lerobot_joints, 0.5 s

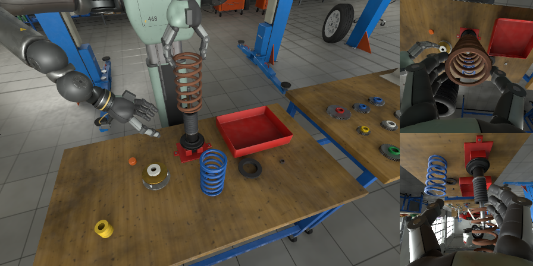R joints 105 57 -121 109 -35 28 -33, 506 -147 272, -2 68 -74, -100 -4 -1, 88, tips 0 -54 145, 23 50 147, 0 51 147, -23 51 147. L joints 133 13 -106 106 -70 38 95, 444 -3 450, -1 -4 -100, 0 100 -4, 86, tips 0 55 145, 23 -41 147, 0 -48 147, -23 -44 147. Torso joints 769. Base. Camera 990 -126 686, -67 20 -72, 30 95 -2
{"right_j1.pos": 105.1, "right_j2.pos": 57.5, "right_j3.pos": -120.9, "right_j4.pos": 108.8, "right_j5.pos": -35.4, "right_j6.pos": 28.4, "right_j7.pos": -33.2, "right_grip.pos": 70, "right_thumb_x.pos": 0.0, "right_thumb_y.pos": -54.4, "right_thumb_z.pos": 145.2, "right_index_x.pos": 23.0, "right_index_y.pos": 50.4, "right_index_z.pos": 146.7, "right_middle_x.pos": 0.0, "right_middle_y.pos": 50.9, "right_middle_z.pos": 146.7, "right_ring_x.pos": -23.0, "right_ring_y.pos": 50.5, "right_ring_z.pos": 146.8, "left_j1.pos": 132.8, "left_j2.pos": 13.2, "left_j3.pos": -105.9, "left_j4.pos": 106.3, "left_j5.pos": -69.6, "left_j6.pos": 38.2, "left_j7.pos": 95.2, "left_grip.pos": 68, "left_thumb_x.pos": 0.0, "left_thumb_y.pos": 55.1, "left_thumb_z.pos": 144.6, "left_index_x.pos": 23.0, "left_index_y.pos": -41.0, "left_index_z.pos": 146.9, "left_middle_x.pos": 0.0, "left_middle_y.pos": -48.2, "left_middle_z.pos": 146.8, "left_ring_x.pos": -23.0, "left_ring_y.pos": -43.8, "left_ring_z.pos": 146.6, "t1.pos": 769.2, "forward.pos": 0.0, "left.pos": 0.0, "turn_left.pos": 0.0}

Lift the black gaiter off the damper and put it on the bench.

{"right_j1.pos": 103.5, "right_j2.pos": 53.6, "right_j3.pos": -117.4, "right_j4.pos": 122.4, "right_j5.pos": -32.4, "right_j6.pos": 15.3, "right_j7.pos": -20.9, "right_grip.pos": 69, "right_thumb_x.pos": 0.0, "right_thumb_y.pos": -53.0, "right_thumb_z.pos": 145.2, "right_index_x.pos": 23.0, "right_index_y.pos": 51.8, "right_index_z.pos": 146.7, "right_middle_x.pos": 0.0, "right_middle_y.pos": 51.7, "right_middle_z.pos": 146.7, "right_ring_x.pos": -23.0, "right_ring_y.pos": 51.9, "right_ring_z.pos": 146.8, "left_j1.pos": 149.6, "left_j2.pos": 9.9, "left_j3.pos": -112.6, "left_j4.pos": 95.6, "left_j5.pos": -71.2, "left_j6.pos": 57.5, "left_j7.pos": 84.7, "left_grip.pos": 56, "left_thumb_x.pos": 0.0, "left_thumb_y.pos": -1.6, "left_thumb_z.pos": 129.3, "left_index_x.pos": 23.0, "left_index_y.pos": -8.1, "left_index_z.pos": 138.9, "left_middle_x.pos": 0.0, "left_middle_y.pos": -16.0, "left_middle_z.pos": 141.9, "left_ring_x.pos": -23.0, "left_ring_y.pos": -8.6, "left_ring_z.pos": 138.6, "t1.pos": 770.6, "forward.pos": 0.0, "left.pos": 0.0, "turn_left.pos": 0.0}
